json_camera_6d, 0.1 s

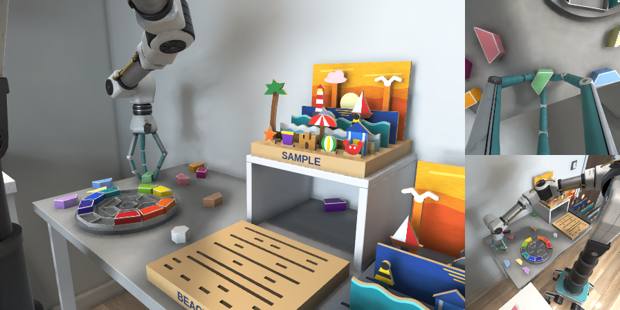R -282 68 1112, 1 97 23, -99 -2 12, 31, tips 0 -24 200, 17 12 199, -16 12 199. Base. Camera 346, -2 -97 -24
{"arm": {"position": [-0.282, 0.068, 1.112], "rotation": [-0.121, 0.234, -0.965, -0.993, -0.017, 0.121], "gripper": 0.031, "thumb": [0.000, -0.024, 0.200], "index": [0.017, 0.012, 0.199], "middle": [-0.016, 0.012, 0.199]}, "base": [0.000, 0.000, 0.000]}

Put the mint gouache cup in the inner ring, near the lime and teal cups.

{"arm": {"position": [-0.282, 0.041, 1.098], "rotation": [-0.152, 0.234, -0.960, -0.988, -0.020, 0.151], "gripper": 0.017, "thumb": [0.000, -0.015, 0.198], "index": [0.013, 0.006, 0.197], "middle": [-0.013, 0.006, 0.197]}, "base": [0.000, 0.000, 0.000]}
